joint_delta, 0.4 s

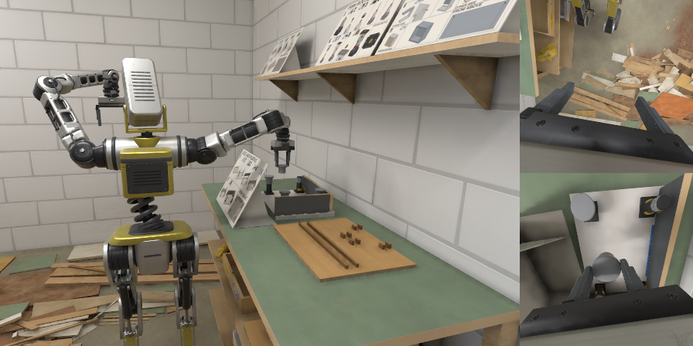R joints 33 119 -46 84 -65 84 -31, 240 -631 1040, 0 0 -100, 8 -100 0, 49. L joints 154 29 -122 89 -37 99 -132, 374 153 1246, 0 0 -100, 0 100 0, 110. Torso joints 401. Base. Camera -1324 -51 1371, 94 -28 -22, -28 -96 1

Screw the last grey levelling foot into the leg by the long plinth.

R502502497502501499499495 L502501500502500500501500 B584500500
